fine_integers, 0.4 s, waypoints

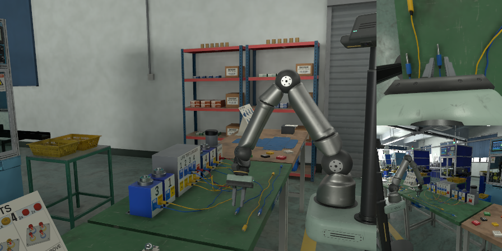R 420 100 34, 0 42 -91, 100 2 0, 24. Base. Camera 52 1442 587, 40 -91 -15, -92 -40 -3
41981,9986,3426,-19638,-19956,-4365,2406,0,0,0

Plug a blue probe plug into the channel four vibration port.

41927,9924,1619,-19658,-19957,-4382,2407,2,10,2
